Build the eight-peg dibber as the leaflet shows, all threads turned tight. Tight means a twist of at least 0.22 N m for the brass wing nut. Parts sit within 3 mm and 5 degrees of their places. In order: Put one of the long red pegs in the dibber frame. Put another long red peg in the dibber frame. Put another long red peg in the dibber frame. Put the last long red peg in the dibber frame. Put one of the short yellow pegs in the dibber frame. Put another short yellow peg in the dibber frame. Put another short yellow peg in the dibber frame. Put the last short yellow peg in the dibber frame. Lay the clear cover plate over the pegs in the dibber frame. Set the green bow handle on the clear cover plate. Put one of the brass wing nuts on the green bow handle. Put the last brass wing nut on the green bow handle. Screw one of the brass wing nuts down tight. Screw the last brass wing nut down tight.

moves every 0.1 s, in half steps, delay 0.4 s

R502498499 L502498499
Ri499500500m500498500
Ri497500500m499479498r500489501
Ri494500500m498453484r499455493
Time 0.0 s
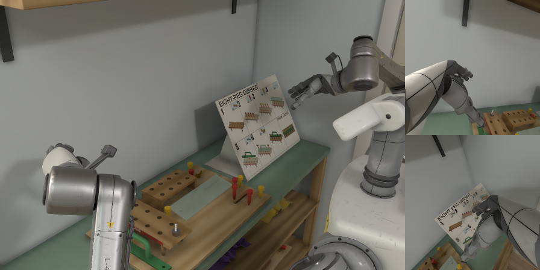C526 R574607541423563514521505598103t509490633i525612635m507613635r489613631e673609549 L440611438521563575581531450104t509510633i525388635m507387635r489387631e471655333

Ri493500499m500442458r499437468
Rm501459454r500447443
Rm502483468r500476450
Rr501495477
Rm500499493r502500493
Rm500500495r501501497
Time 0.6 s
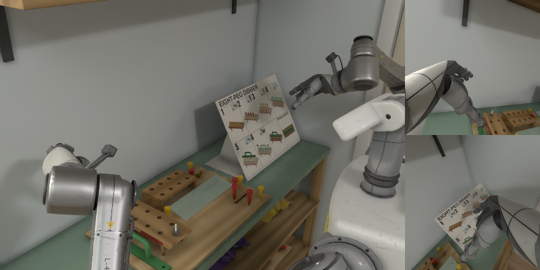C526 R574607541423563513521505598075t509490633i517612634m506550597r488547599e673609549 L440611438521563575581531450104t509510633i525388635m507387635r489387631e471655333

hold
Rt500503501i499497501
Rt501506501i500490502 L503502495499502504500
Rt502509500i500487501 L505506487496508507500
Rt502510500i500487500 L508514477493514513500
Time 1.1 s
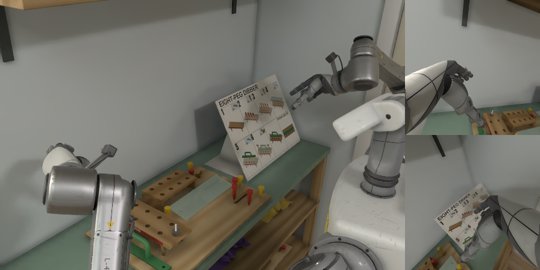C526 R574607541423563513521505598073t509490633i517612634m507547581r489544572e673609549 L440611438521563575581531450104t509510633i525388635m507387635r489387631e471655333

Rt502510500i500490500 L511522470489520520500
Rt502510500i500490500 L513526464486522523500
Rt502510500i500490500 L513528464486524523500
Rt502510500i500489500 L515528464486526523500
Rt502511500i500489500 L515528464486524523500
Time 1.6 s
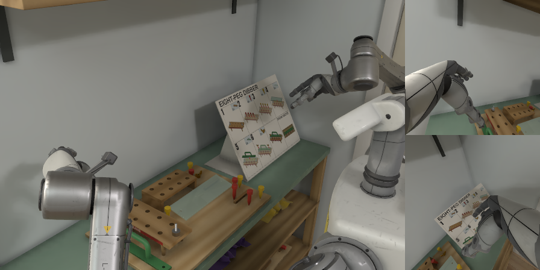C526 R574607541423563513521505598052t511503634i516595635m507547581r489544572e673609549 L441614434522569569572536441104t509510633i525388635m507387635r489387631e473655330

Rt502510500i500489500 L515526463486524523500
Rt502508500i500495500 L515526463484524523500
Rt501507500i500495500 L515526464486524525500
Rt501507500i499496500 L515528464486524525500
Rt500503500i501492499m500500499r500500499 L517528465484524523500
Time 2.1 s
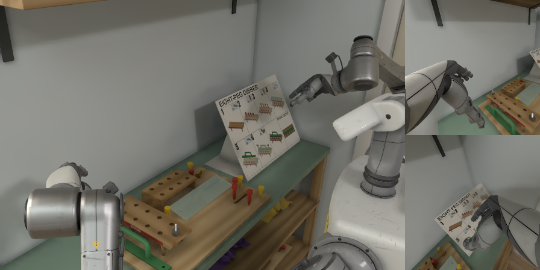C526 R574607541423563513521505598027t513519634i517578635m507547581r489544572e673609549 L445623424519582555548541422104t509510633i525388635m507387635r489387631e477656323

Rt500498500i500499500m500501500r500499500 L517526465485524521500
Rt500501500i499500500m500501500r500499500 L513522470489520518500
Rt500506499i500496499m500501500r500500499 L509516480492514515500
Rt501518496i502483495m500500497r500501497 L505508489494508507500
Rt500500501i500501500m500499500r500501500
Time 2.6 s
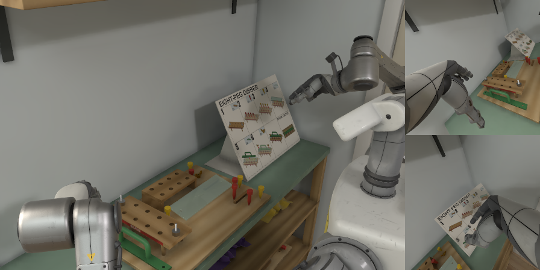C526 R574607541423563513521505598017t515526634i517571635m507547580r489543571e673609549 L448631414510591540520537409104t509510633i525388635m507387635r489387631e480656319

Rt499496501 L502498499
Rm500500502r500500502 L502498499
hold
hold
hold
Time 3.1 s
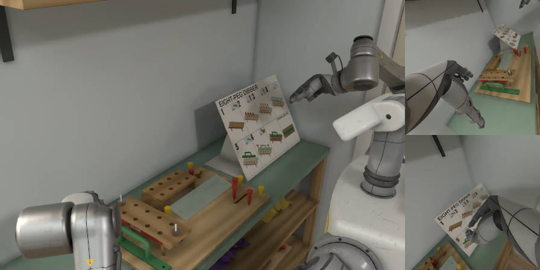C526 R574607541423563513521505598011t515531634i517569635m507547580r489544570e673609549 L449633411507593535512534407104t509510633i525388635m507387635r489387631e481656318

R503498497 L502498499
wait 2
L502498499
hold
R502496499
R502492499e500494500 Le501502502
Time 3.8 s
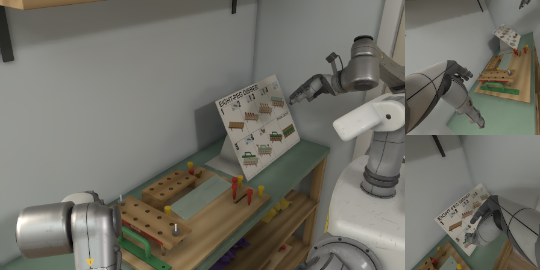C526 R574607541423563514521505598015t515529634i517572635m507547580r489544571e673609549 L449633411507593535512534407104t509510633i525388635m507387635r489387631e481656318

R502488499e500490500 Le501500502
R502486499e500486500 L502500499e504498501
R502484499e500484500 Le506496499
R502482500e500482500 Le506494499
R502480500e500480500 Le507494498
R502476499e500476500 Le507494498
R502474499e500474500 Le509492498
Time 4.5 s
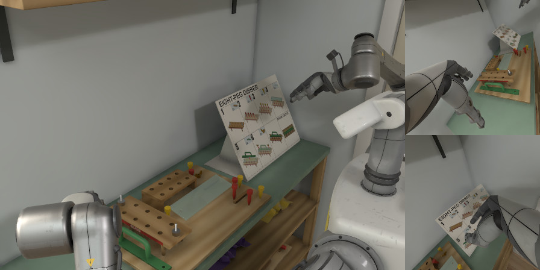C526 R574604541423563513521505598015t515529634i517572635m507547580r489544571e673606549 L449633410507593535512534407104t509510633i525388635m507387635r489387631e482656318

R502472499e500470500 Le511490498
R502470499e500468500 Le511490498
R502466499e498466500 Le511490498
R502464499e498464501 Le513488497
R502462499e498462501 Le513486497
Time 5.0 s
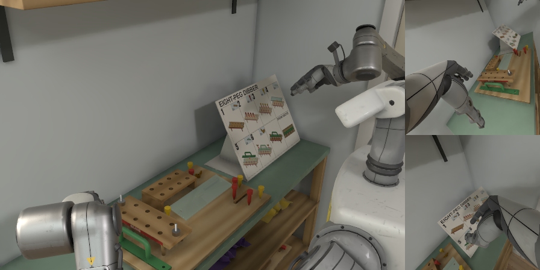C526 R574598541423563513521505598015t515529634i517572635m507547580r489544571e673600549 L449633410507593535512534407104t509510633i525388635m507387635r489387631e484654317

R502462499e500460500 Le515486497
R502460499e500460500 Le515486497
R502458499e500458500 Le515484497
R502456499e498458500 L502500499e516486500
R500454498e498456501 Le516484500
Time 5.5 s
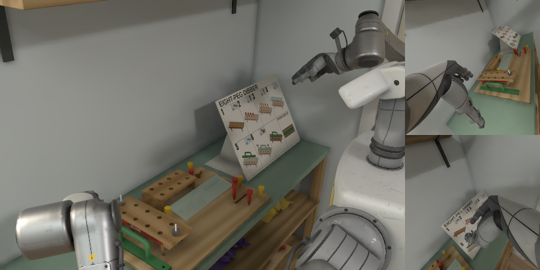C526 R574589541423563514521505598015t515529634i517572635m507547580r489544571e673590549 L449633410507593535512534407104t509510633i525388635m507387635r489387631e488650316

R500454498e498456501 Le517482498
R502454499e498456501 Le516482500
R502454499e498456501 Le516482500
R502452499e498456501 Le516480500
R502454499e498456501 Le516480500
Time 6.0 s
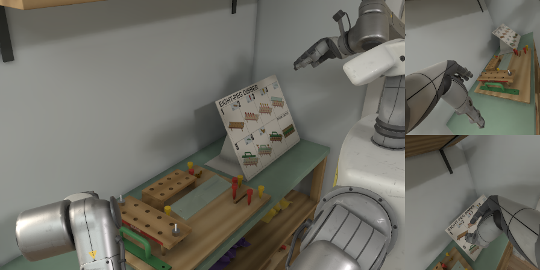C526 R574577541423563513521505598015t515529634i517572635m507547580r489544571e673579549 L449633410507593535512534407104t509510633i525388635m507387635r489387631e492646315

R502456499e500458500 L500500500500500502500e516480502
R502458499e500458500 Le516480502
R502458499e500458500 L502498499e516480502
R502460499e500460500 Le516480502
R502460499e500460500 Le516480502
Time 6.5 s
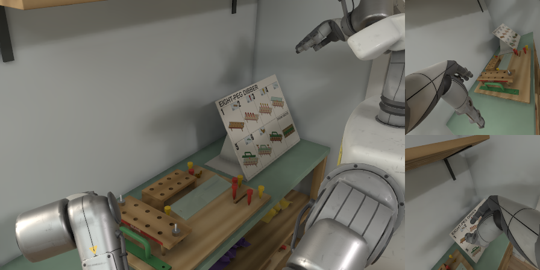C526 R574565541424563513521505598015t515529634i517572635m507547580r489544571e673567549 L449633410507593535512534407104t509510633i525388635m507387635r489387631e497641315

R502458499e500460502 Le516478502
R502458499e500458502 Le516478502
R502458499e500458500 Le516478504
R502460499e500458500 Le516476504
R502460499e500458500 Le516474504
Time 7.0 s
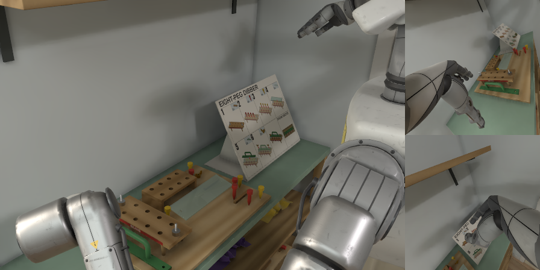C526 R574554541423563513521505598015t515529634i517572635m507547580r489544571e673556549 L449633411506593535511534407104t509510633i525388635m507387635r489387631e502635316

R502458499e500458500 Le516474504
R502460499e500458500 Le516476504
R500462498e502460500 Le515476506
R502464499e502460499 Le513474505
R502466499e502464499 Le511476505
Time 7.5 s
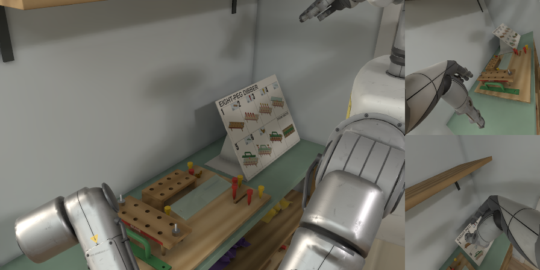C526 R574543541423563513521505598015t515529634i517572635m507547580r489544571e673545549 L449634411506593535511534407104t509510633i525388635m507387635r489387631e506629316

R502468499e500468500 Le509478504
R502470499e500472500 Le509482504
R502474499e500474500 Le507482504
R502476499e498476501 L502496499e505484503
R503478497e498478501 Le505486503
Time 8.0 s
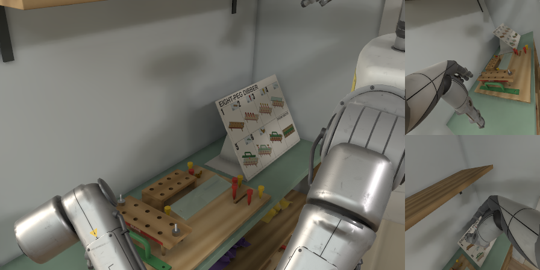C526 R574534541424563513521505598015t515529634i517572635m507547580r489544571e673535549 L449634411506593535511534407104t509510633i525388635m507387635r489387631e510623317

R503480497e498480500 Le503488505
R502484499e500484500
R500486498e500488502
R502490499e498490500
R502492499
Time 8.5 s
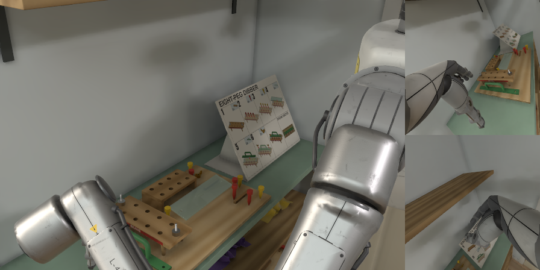C526 R574527541423563514521505598015t515529634i517572635m507547580r489544571e673529549 L449633411506593535511534407104t509510633i525388635m507387635r489387631e512619318

hold
hold
hold
hold
R499502498495500503500
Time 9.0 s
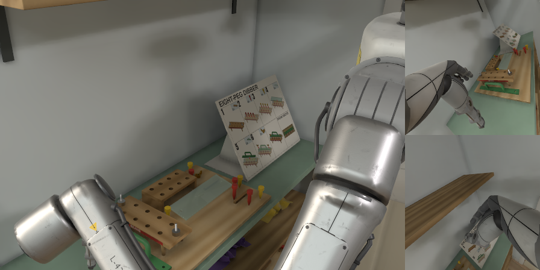C526 R574525541423563513521505598015t515529634i517572635m507547580r489544571e673527549 L449633411506593535511534407104t509510633i525388635m507387635r489387631e513617318

R494510499490498508500
R490518500483498510500
R488526499476498515500
R482532498468496521500
R478536497463496526500e522548493
R476538496454498530500
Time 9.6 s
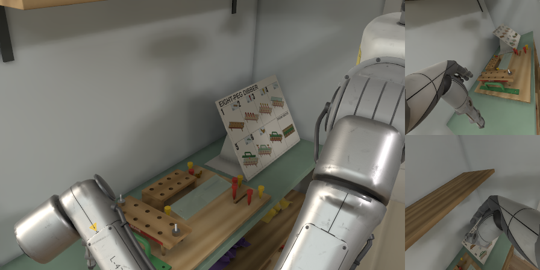C526 R572527541421560508520513597015t515529634i517572635m507547580r489544571e675529549 L449633410506593535511534407104t509510633i525388635m507387635r489387631e513617318

R473540493444500536500
R471540491434502542500
R471536491427504546500
R473532493418506550500
R474528498411508555500
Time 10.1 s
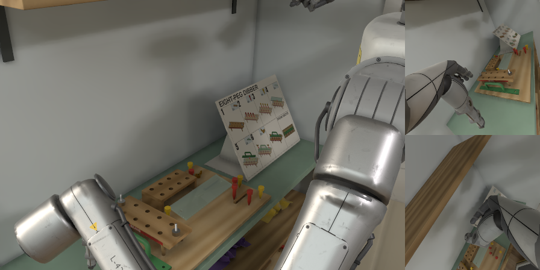C526 R565536539408538487510553584015t515529634i517572635m507547580r489544571e681541546 L449633411506593535511534407104t509510633i525388635m507387635r489387631e513617318

R476522507404510559500
R480520514395514561500e509610463
R484522525387516561500e506608458
R490530535382518562500e497610454 L500498498
R496542544380518562500e488614448
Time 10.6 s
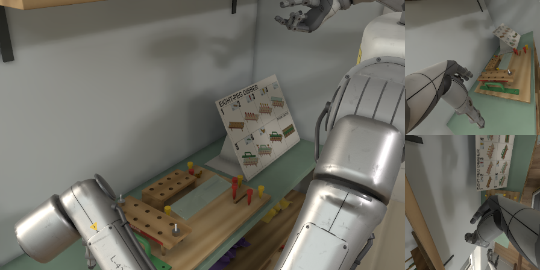C526 R556542539403479488476594523015t515529634i517572635m507547580r489544571e687565539 L449633411506593535511534407104t509510633i525388635m507387635r489387631e513617318

R499558549376520561500
R499580549375520558500
R498600543375520556500
R495620530376522553500e460596437
R489636510379522549500e457584438
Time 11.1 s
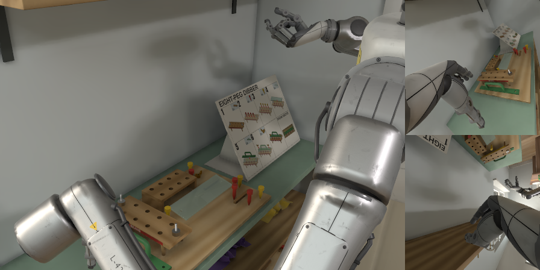C526 R554551552430449551429543445015t515529634i517572635m507547580r489544571e686594527 L449633411506593535511534407104t509510633i525388635m507387635r489387631e513617318

R482646488384522544500e453578437
R476648463390522537500e449568440
R471646442396520531500e448560442
R469636423404520524500e447552446
R469622406413518518500e448546451
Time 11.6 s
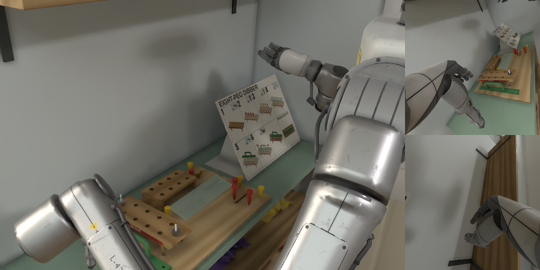C526 R552587560458511590422446470015t515529634i517572635m507547580r489544571e674621508 L449633411506593535511534407104t509510633i525388635m507387635r489387631e513617318

R469606398423516512500e450538453
R471588396430512508500e453534458
R477568400439510506500e456526463
R481554407450510502500e460522468
R484540420459508500500e465516475
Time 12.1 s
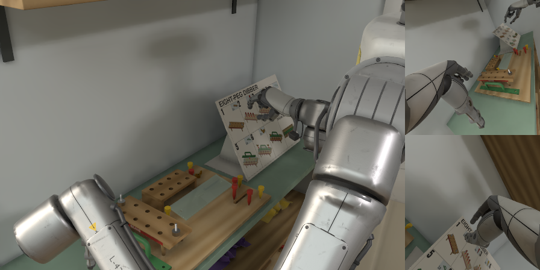C526 R544625537463571560437433540015t515529634i517572635m507547580r489544571e661635492 L449633410506593535511534407104t509510633i525388635m507387635r489387631e513617318

R491528436467504500500e474514481
R495518453478502499500e480510487
R498510473488502499500e485506492
R500502490494500501500
R502500499
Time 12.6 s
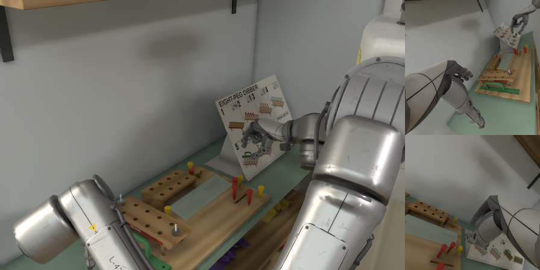C526 R538640511464589527443456570015t515529634i517572635m507547580r489544571e652640483 L449633410506593535511534407104t509510633i525388635m507387635r489387631e513617318

hold
hold
hold
hold
R503498503
R505498503
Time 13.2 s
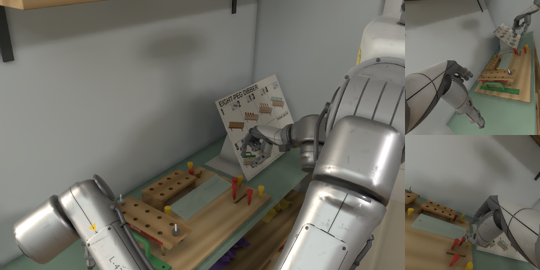C526 R538642507465591522443461572015t515529634i517572635m507547580r489544571e650641482 L449633410506593535511534407104t509510633i525388635m507387635r489387631e513617318

R505500503
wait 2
R505512503495500495500
R509528506488500491500
R512548509481502485500
R518566512474502479500
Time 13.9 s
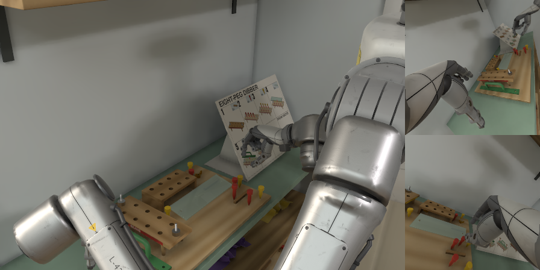C526 R538642508465591522443461572015t515529634i517572635m507547580r489544571e651640482 L449633410506593535511534407104t509510633i525388635m507387635r489387631e513617318

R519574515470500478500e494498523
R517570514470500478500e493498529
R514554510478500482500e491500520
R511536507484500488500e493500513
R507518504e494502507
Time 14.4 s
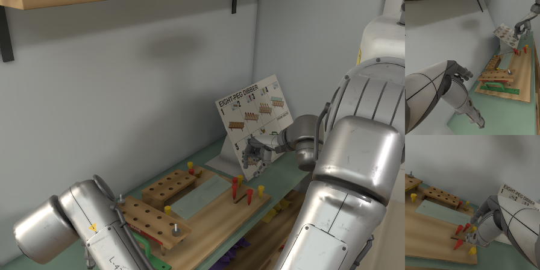C526 R541656510479598504440484578015t515529634i517572635m507547580r489544571e650640485 L449633410506593535511534407104t509510633i525388635m507387635r489387631e513617318

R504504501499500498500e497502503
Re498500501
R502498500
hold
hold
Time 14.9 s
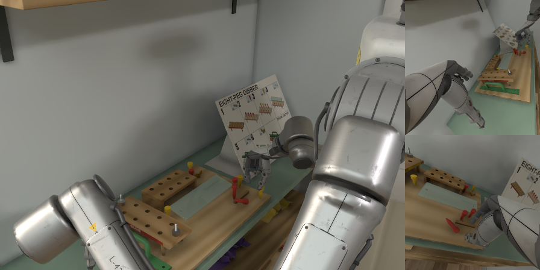C526 R544666511489599491439500579015t515529634i517572635m507547580r489544571e649640488 L449633410506593535511534407104t509510633i525388635m507387635r489387631e513617318

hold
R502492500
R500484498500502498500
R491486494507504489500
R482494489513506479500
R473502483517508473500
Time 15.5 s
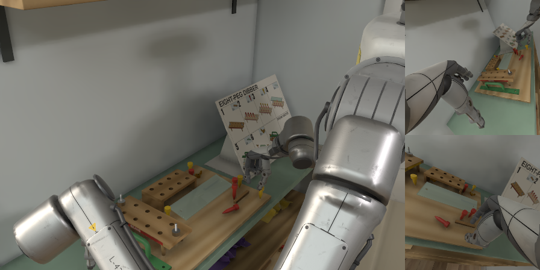C526 R544665511489599492439500579015t515529634i517572635m507547580r489544571e649640488 L449633410506593535511534407104t509510633i525388635m507387635r489387631e513617318

R470510480520508470500
R470514480520508468500
R471514483520510468500
R471514483520510470500e410506497
R473514483520508470500
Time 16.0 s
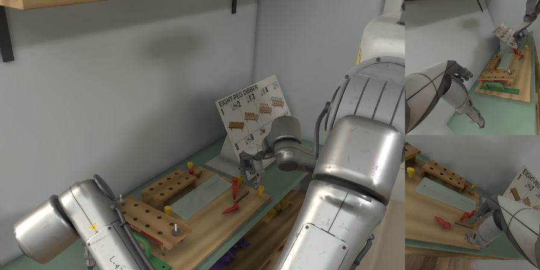C526 R539665508508600504444501583015t515529634i517572635m507547580r489544571e632645486 L449633410506593535511534407104t509510633i525388635m507387635r489387631e513617318

R477520486517506473500
R480526487513506479500
R491528494507504487500
R499524498
R502514500
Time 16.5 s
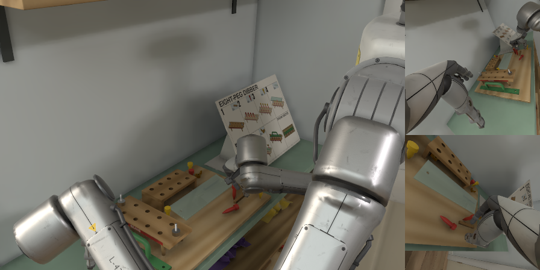C526 R532669504536591520451500587015t515529634i517572635m507547580r489544571e610646484 L449633410506593535511534407104t509510633i525388635m507387635r489387631e513617318

hold
hold
hold
hold
R502508500
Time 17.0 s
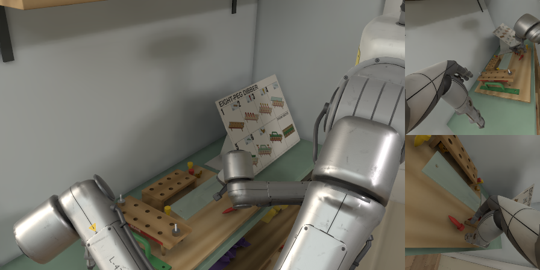C526 R531674503541588523453500588015t515529634i517572635m507547580r489544571e606646482 L449633410506593535511534407104t509510633i525388635m507387635r489387631e513617318

R500516500500498500500
R499526498500496500500
R497530497
R499524498500498502500
R500512500t500502500i500499500
R502506500t501505500i500496500
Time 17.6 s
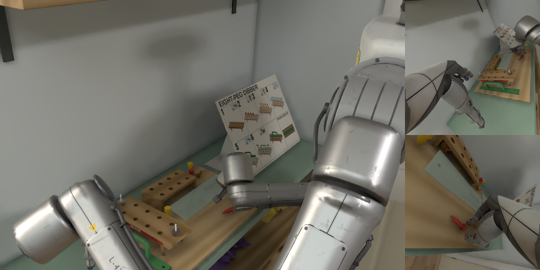C526 R530677503541588523451500587015t515529634i517572635m507547580r489544571e607646482 L449633410506593535511534407104t509510633i525388635m507387635r489387631e513617318

hold
Rt501504500i500496500
Rt500503500i500495500
Rt500503500
Rt501503500i501495500
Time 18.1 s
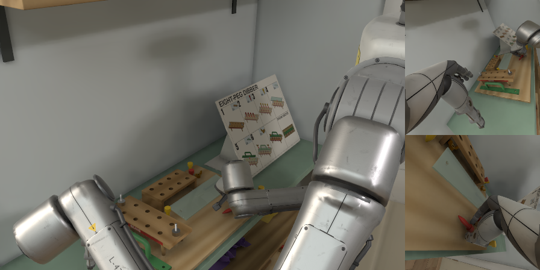C526 R529681502541588523451500587010t516532634i516570635m507547580r489544571e608646482 L449633410506593535511534407104t509510633i525388635m507387635r489387631e513617318

R504492501t500501500i501497499
R504486499t500505499i501493498m500500498r500500499
R508484492t500509497i501490497m500500496r500500497
R512488484t500506498i500495498
R512500484t500504499i500497499m500500497r500500497e502500499
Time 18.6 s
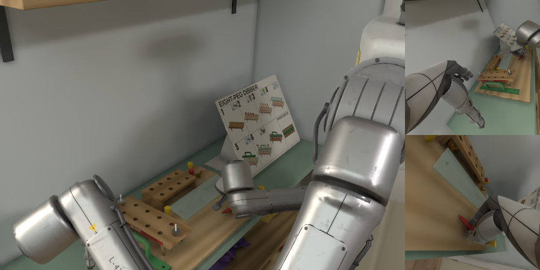C526 R530680502541588523450500587006t516535634i517567636m507547580r489544571e608646482 L449633410506593535511534407104t509510633i525388635m507387635r489387631e513617318

R509510488t500504499m500500497r500500497
R505512495m500500497r500500497
R502508499t500503499i500497499
R502504500t500501500i500499500m500500501r500500501
R502502500t500499500i500501500m500500502r500500502
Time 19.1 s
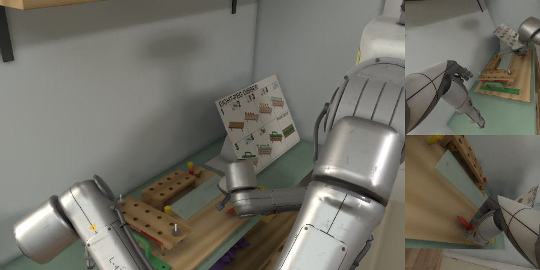C526 R532680499541588523450500587006t516535634i517566635m507548576r489544567e609646481 L449633410506593535511534407104t509510633i525388635m507387635r489387631e513617318

hold
Rt500499500i500501500
Rt500499500i500501500
Rt500497500i500503500
Rt499496500i499505500
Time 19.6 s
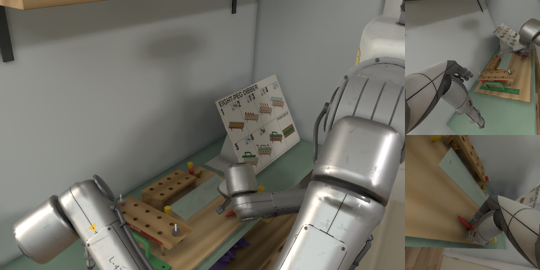C526 R531681499541588523451500587008t516533634i517567635m507548576r489544567e609646480 L449633410506593535511534407104t509510633i525388635m507387635r489387631e513617318

Ri499504500
Rm500500501r500500501
Rm500500502r500500502
Rr500500503
R504492501m500500502
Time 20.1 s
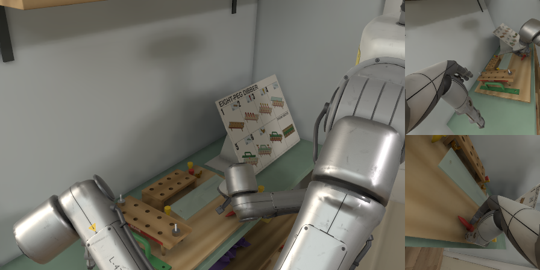C526 R531681499541588523451500587014t515529634i516572635m507548576r489544567e609646480 L449633410506593535511534407104t509510633i525388635m507387635r489387631e513617318

R504486501500500502500r500500502
R508484502493500511500m499500502
R511484505489500522500
R513488507485500529500
R513492507482500531500m500500501
R515494508482500531500
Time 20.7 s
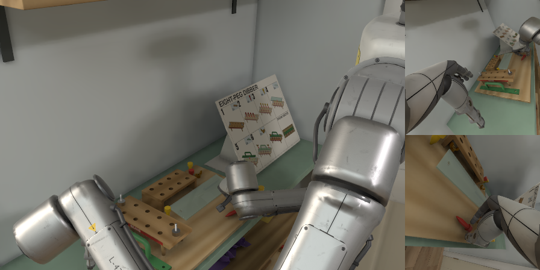C526 R532679499538590522450500587014t515529634i516572635m507547579r489544571e611646480 L449633410506593535511534407104t509510633i525388635m507387635r489387631e513617318

R515496508484500533500e563494511
R515496508484500533500e566490526
R515496508482500533500e564488524
R515498508482500533500e565486512
R515498508482500531500e567484506
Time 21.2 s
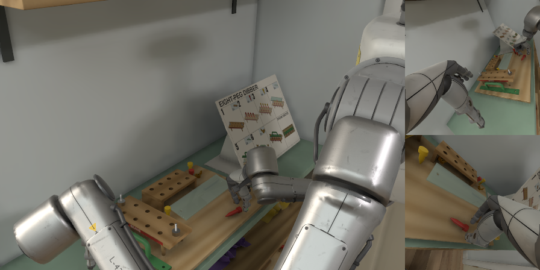C526 R534677500511599506450500587014t515529634i516573635m507547580r489544571e627646482 L449633410506593535511534407104t509510633i525388635m507387635r489387631e513617318

R515496506482500531500e565482503
R515498506482500533500e567480502
R513498507484500533500e565478501
R513500507484500533500e562476498
R513504507482500533500
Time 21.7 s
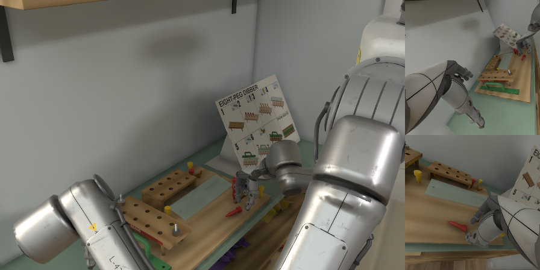C526 R536677501482598489450500587014t515529634i516573635m507547580r489544571e645642485 L449633410506593535511534407104t509510633i525388635m507387635r489387631e513617318

R513508507485502529500
R509510504489502518500
R506512501496500507500
hold
hold
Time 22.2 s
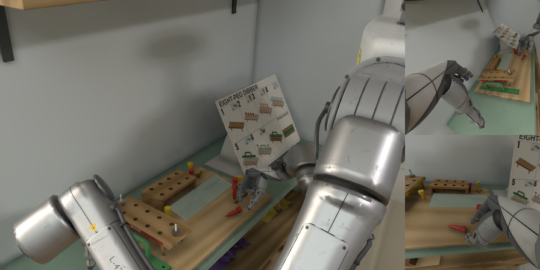C526 R537677502455586475451500587014t515529634i516573635m507547580r489544571e660636484 L449633410506593535511534407104t509510633i525388635m507387635r489387631e513617318

hold
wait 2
R496502499500498502500
R491506496500496502500
R485508492500496500500
R481510491500496500500
